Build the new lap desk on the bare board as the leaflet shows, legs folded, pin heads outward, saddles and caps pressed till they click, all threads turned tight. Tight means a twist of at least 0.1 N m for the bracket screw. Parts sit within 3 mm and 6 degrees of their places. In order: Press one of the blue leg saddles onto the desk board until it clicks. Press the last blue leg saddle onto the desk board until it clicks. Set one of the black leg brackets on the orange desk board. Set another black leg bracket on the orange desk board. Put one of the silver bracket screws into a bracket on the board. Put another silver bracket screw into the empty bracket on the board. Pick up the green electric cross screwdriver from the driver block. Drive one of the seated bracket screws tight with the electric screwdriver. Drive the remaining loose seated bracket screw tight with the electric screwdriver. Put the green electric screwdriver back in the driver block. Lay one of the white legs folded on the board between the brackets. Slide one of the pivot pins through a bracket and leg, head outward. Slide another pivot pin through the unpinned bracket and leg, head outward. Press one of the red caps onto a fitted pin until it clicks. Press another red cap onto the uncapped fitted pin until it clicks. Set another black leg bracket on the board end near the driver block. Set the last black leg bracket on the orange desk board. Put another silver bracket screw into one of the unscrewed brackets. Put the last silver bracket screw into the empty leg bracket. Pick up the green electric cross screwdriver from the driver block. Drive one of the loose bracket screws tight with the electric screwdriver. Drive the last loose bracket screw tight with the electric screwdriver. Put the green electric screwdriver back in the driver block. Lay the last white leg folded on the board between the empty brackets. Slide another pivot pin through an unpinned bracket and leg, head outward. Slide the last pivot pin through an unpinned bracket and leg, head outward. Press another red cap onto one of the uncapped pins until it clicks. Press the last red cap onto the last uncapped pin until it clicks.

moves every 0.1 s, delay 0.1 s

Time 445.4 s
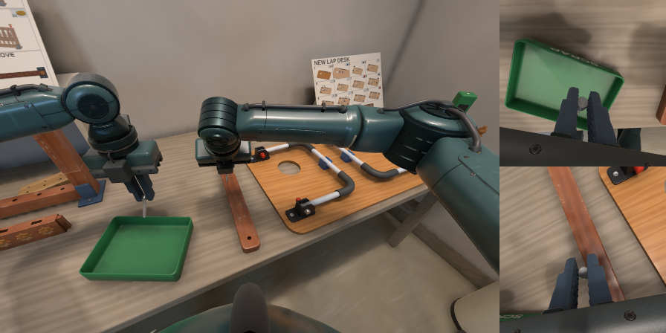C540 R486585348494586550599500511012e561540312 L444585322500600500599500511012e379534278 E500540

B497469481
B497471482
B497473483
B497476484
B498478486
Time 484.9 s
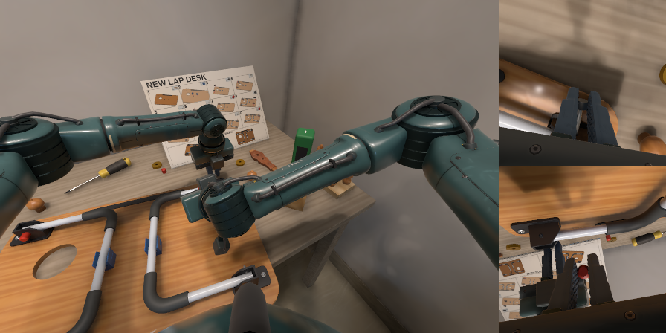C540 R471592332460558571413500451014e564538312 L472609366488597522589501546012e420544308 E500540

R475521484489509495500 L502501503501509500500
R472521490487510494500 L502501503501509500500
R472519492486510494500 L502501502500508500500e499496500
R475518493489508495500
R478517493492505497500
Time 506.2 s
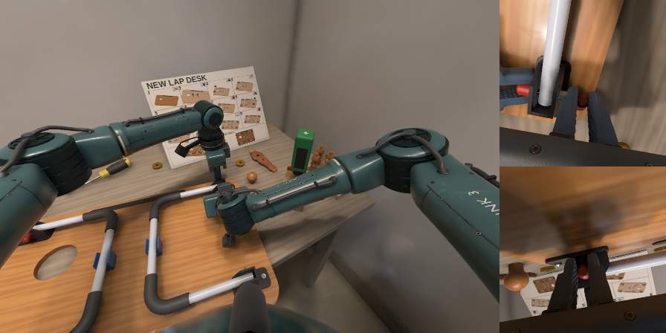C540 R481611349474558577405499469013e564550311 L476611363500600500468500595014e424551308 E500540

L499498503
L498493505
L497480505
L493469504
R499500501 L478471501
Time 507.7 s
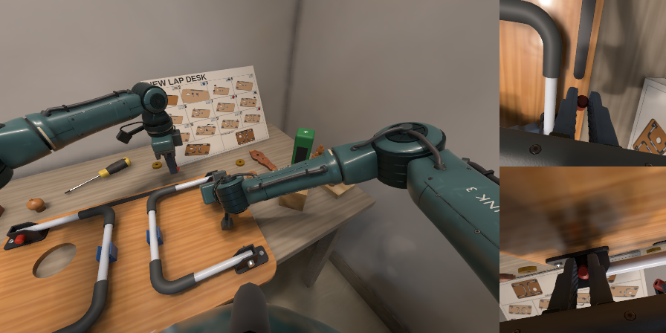C540 R475610360467559574409499459013e562548312 L444600362500600500468500595014e402545299 E500540

R492500517501496501500
R493500516501497500500
R494499515501497500500
R495499514500497500500
R497499512500498500500
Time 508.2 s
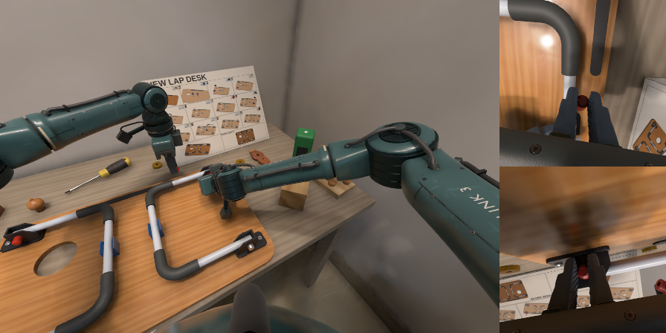C540 R471610366461558571412499452013e559548312 L444600362500600500468500595014e402545299 E500540

R498499510
R499500508501500500500
hold
R502500504
hold
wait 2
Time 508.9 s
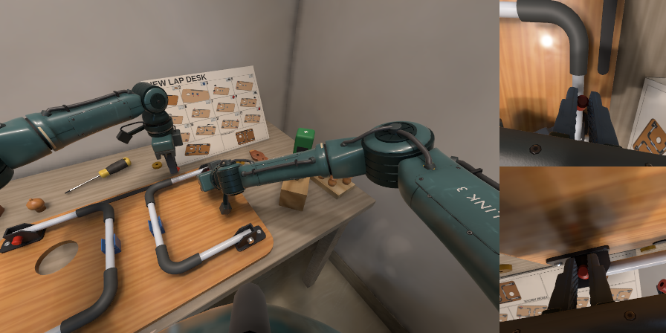C540 R469610369459559570413498450013e558548312 L444600362500600500468500595014e402545299 E500540

hold
L499501501
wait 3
R501500502
R500499500
R501499498
R502499497
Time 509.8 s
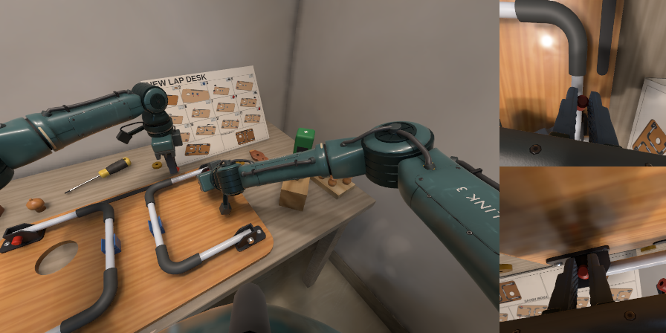C540 R469610369459559570413499451013e558548312 L444600362500600500468500595014e402545299 E500540

R502499497
hold
hold
hold
R501500498500500500515
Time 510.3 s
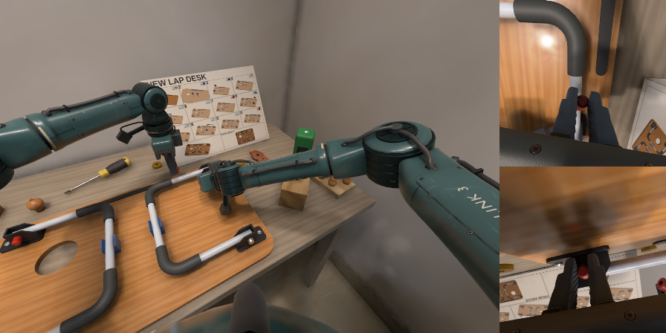C540 R470610368460558570413499451013e558548312 L444600362500600499468500595014e402545299 E500540

hold
hold
hold
hold
hold
R502496496
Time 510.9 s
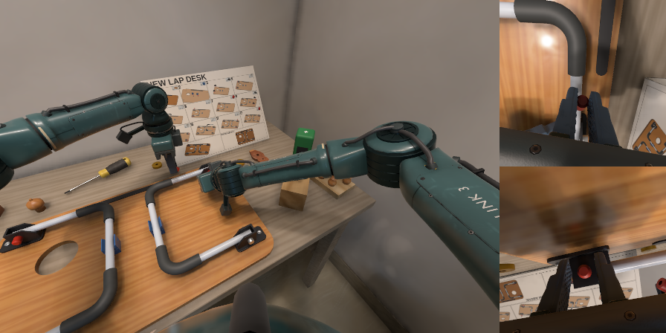C540 R470610368460558570413499451028e558548312 L444600362500600500468500595014e402545299 E500540

R504491492500500500497
R507480488498502501500
R510473483494505503495 L502500499500501500500
R512473480490507505500 L511498492498507498500
R513481478487509506500 L520497484495513496500
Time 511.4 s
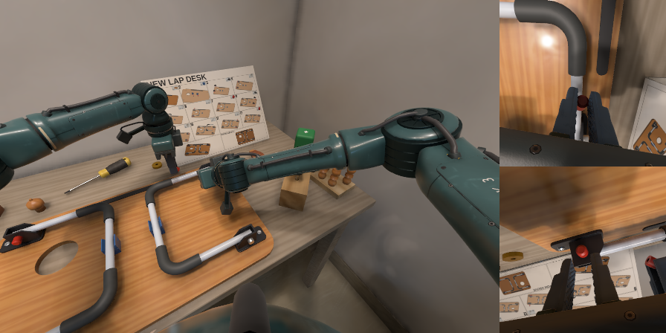C540 R473601362461561569411494455020e563542312 L444600362500600499470501595014e402545299 E500540

R513487477487511507500 L524496481493517494500
R513490476487512507495 L523497482493517494500
R515491475486512506500 L522497483494517494500
R515492475486513506497 L522498484494517493500
R515493474487513506500 L521499486494517492500
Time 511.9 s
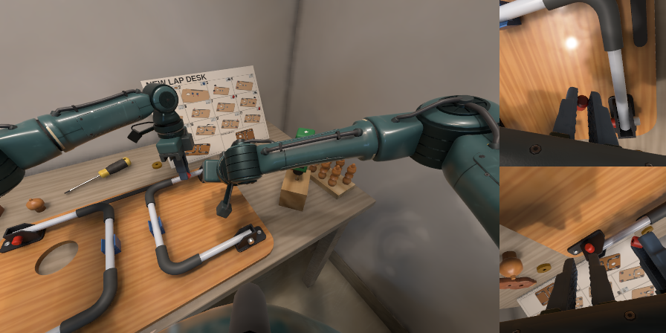C540 R481594349466572560406474477013e571538311 L456599352508599487500513599014e404546300 E500540

R515494474487513505496 L519500487494516492500e507501504
R515496475487513504500 L518500488495516492500
R515497475488513504500 L517499488496516492500
R515499475488514504500 L517501488496516491500
R514499476488514504493 L517501488495516490500
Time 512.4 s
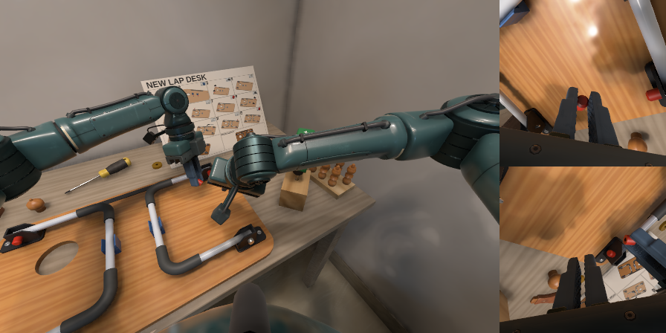C540 R489592335472582550407463507007e577537309 L466599346516595474531520593014e408548302 E500540

R513500477488515504500e507498498 L517502489495516490500
R514501477488515503500 L518502489496516490500
R513501477488515502500 L519502488497515490500
R512503478489515502500 L519503487497515489500
R512504480489515502500 L520504486497515488500
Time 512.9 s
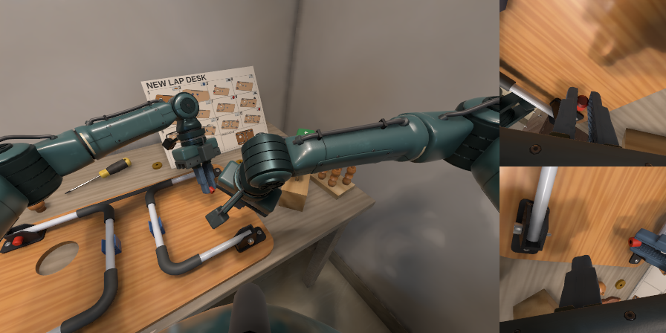C540 R496592323478590538416463540000e581537308 L476600339523589461560518578014e412553304 E500540

R512505480489515501500 L521505485497514488500
R511506481489516501500 L522506483497514488500
R510508481490516500500 L523507482497514487500
R510509482490516500500 L526508480497514487500
R510510482490516500500 L525509480497512488500e510512501
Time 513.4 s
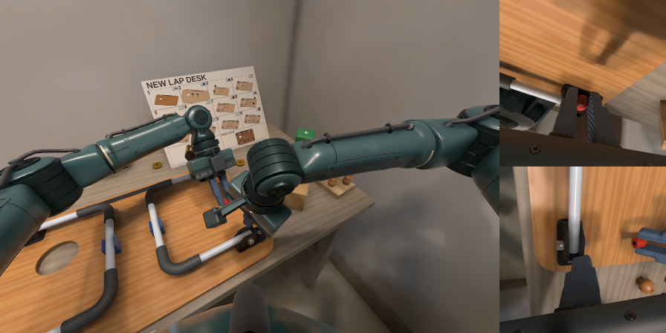C540 R501596313486596526432472568000e583540308 L487603331531580449581506558014e417560305 E500540

R511511483490517499500 L516506487498507492500
R509511484491515499500
R506507490495510499500
hold
hold
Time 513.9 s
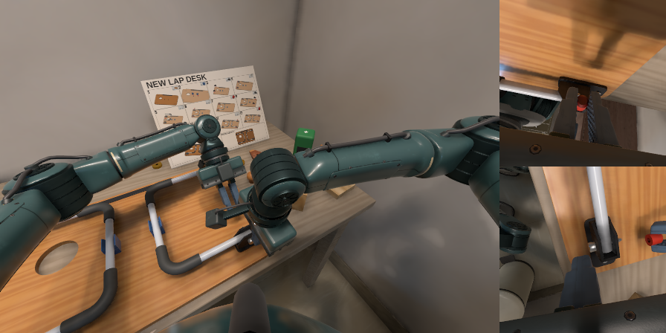C540 R506600306491598516451482585000e584543308 L493605326533576444586500551014e419563305 E500540

R499500500
R499502500 L500501500501501500500
R497512500499500500500 L501504498
R495522500 L502509496500502501500
R496525500 L502512494500502501500
R498520500 L503511494500502501500
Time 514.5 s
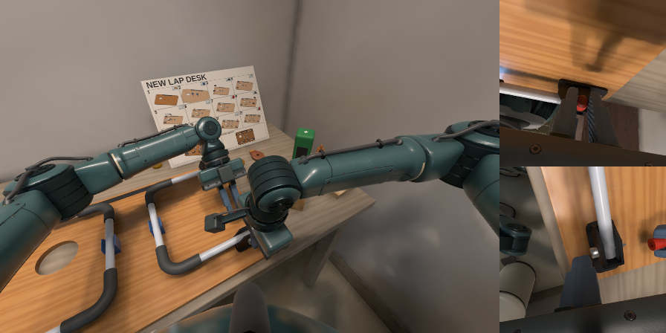C540 R505605306492599515451483585000e583546308 L493607325532577444587500550014e420563305 E500540

R498511502 L503508494
R498504503 L504505494
R498500504 L502502495
R498500504e499495501
Re500495501 L500500500
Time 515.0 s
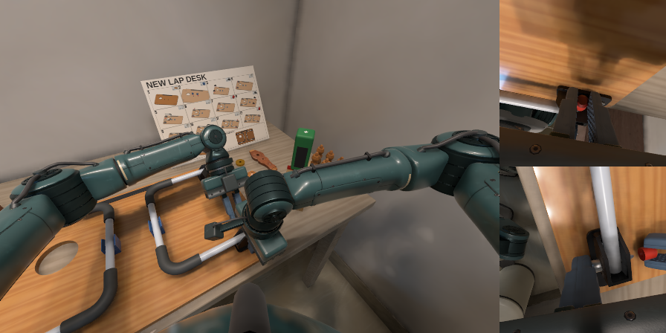C540 R503610307492599515451483585000e582549308 L495610322530577444588501548014e420566304 E500540

hold
hold
hold
hold
hold
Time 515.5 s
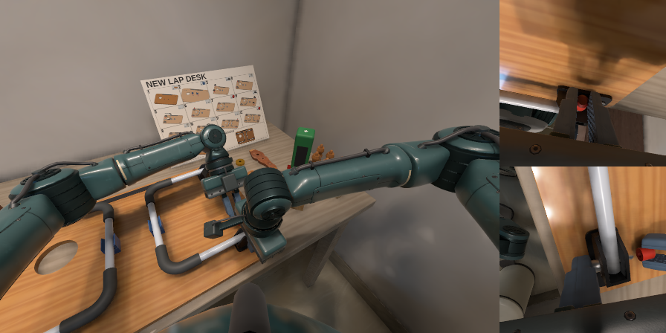C540 R503610307492599514451484585000e582548309 L495610322530577444588501548014e420565304 E500540

L501501498
L502501497501500500500
L502501496
R499500502501501501500 L502500496
L502500495
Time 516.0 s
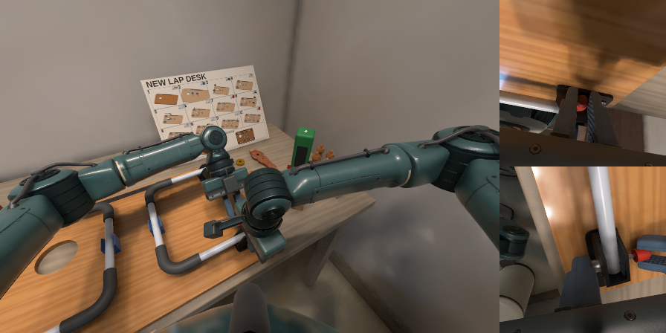C540 R503610307492599514451484585000e581548309 L496610321530577445588500548014e420566304 E500540

L503500495
R499500502500500500500 L503501495
L503501496
hold
L501500499
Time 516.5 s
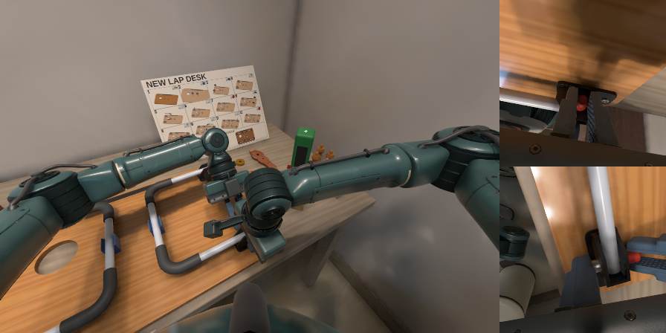C540 R503610307492599514451484586000e581548309 L497610319530577444588500548014e419566304 E500540

hold
hold
R499500503 L501500498
R498500505 L502500496
R497500506 L503501494
R497500507 L504501493499500500500
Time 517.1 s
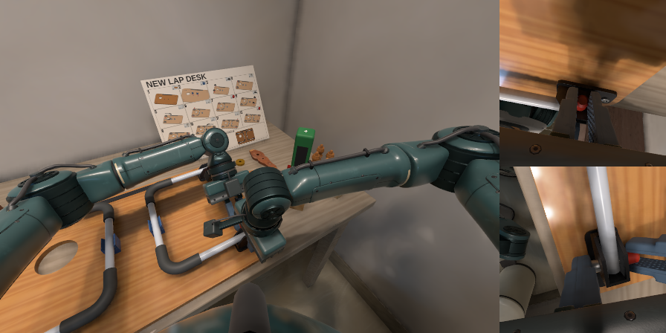C540 R503610307492599514451484586000e581548309 L497610318530578445587500549014e419566304 E500540

R496500508 L505501491
R496500509 L506502490
L506502490
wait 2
R496500507 L505502492
R497500505 L503502495
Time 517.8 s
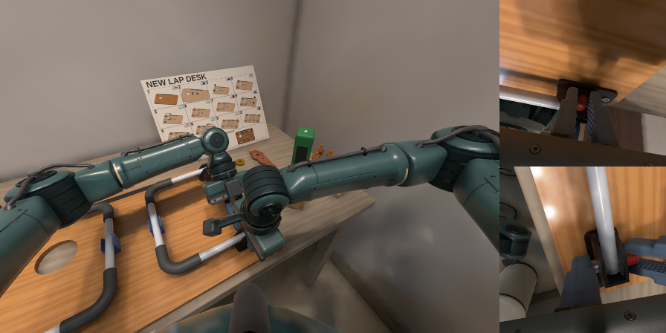C540 R503610307493599512451486586000e581548309 L497609318530579446587500549014e419566304 E500540

R499500503 L502502497
R500500502 L501502500
R500500502 L500501502
L499501503
L498501503
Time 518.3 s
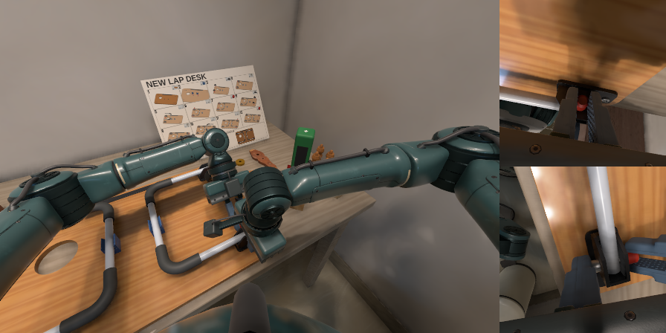C540 R503610307492599514451484586000e581548309 L497610318530577444588501548014e420566304 E500540

hold
hold
hold
L499501502501500500515
hold
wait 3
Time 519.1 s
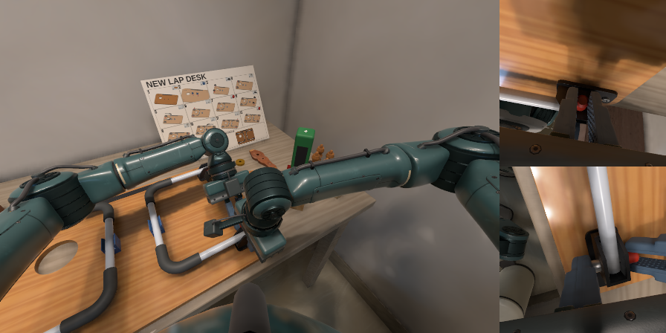C540 R503610307492599514451483586000e582548309 L497610319531577444588500548014e419567304 E500540

L499500501
hold
hold
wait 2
R501498498 L498496503e501494502
R502493496 L495490506500500500510
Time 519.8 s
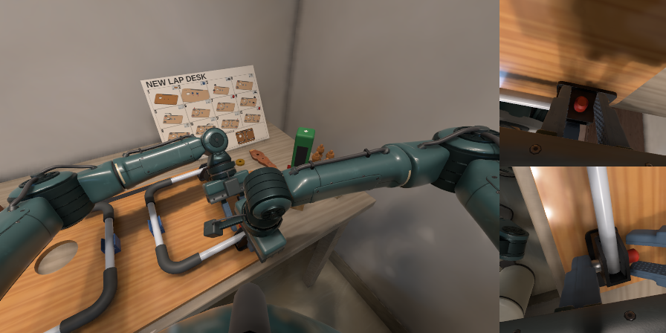C540 R503610307492599514451483586000e582548309 L497610319531577445587500548029e419566304 E500540

R504481494 L489478506
R506468493500500500540 L481467503500500500517
R512460490500500500540 L471462496
R518460486500500500540 L464464488
R522461484500500500540 L461466484e465483486
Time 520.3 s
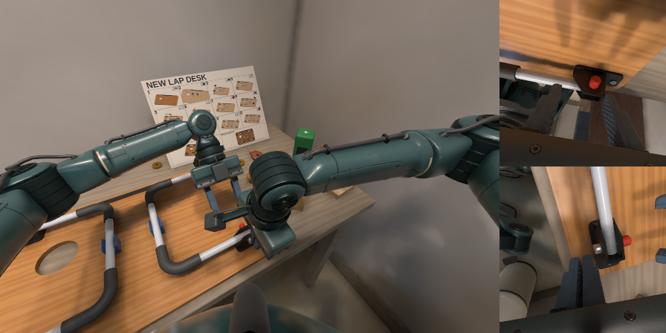C540 R506598304491599515451483586008e585542307 L489598320531578445587500549049e413561303 E500540

R522463484500500500533 L463467486
R514477490 L477480491
R505492496 L491493496
hold
hold
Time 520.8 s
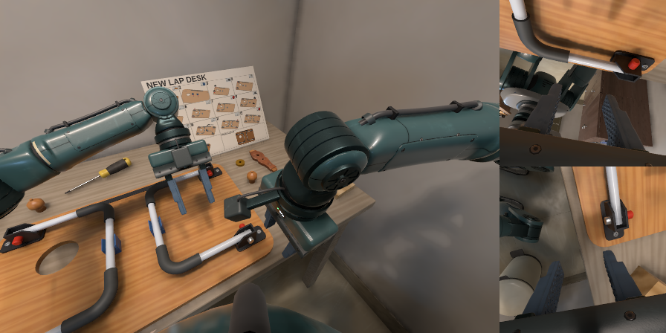C540 R514584298491598515451482586050e593534304 L475586315531577445587500549049e400555297 E500540

L501500500
hold
hold
hold
hold
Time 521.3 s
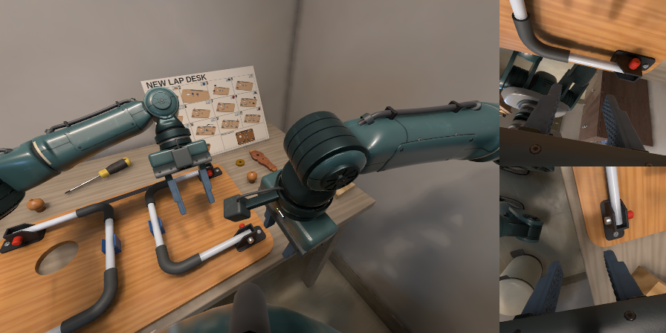C540 R514584298491598515451483586050e593534304 L475586315531577444587500549049e401555297 E500540

hold
hold
hold
hold
hold
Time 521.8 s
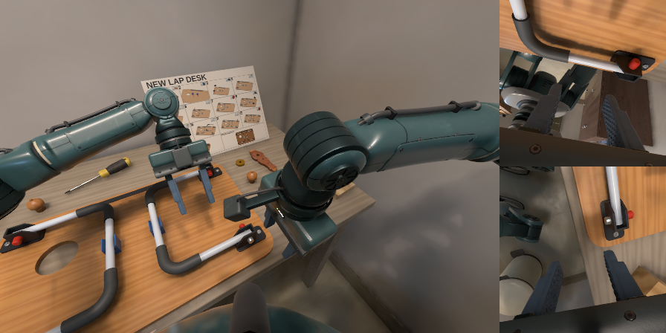C540 R514584298491598515451483586050e593534304 L475586315531577445587500549049e401555297 E500540

done
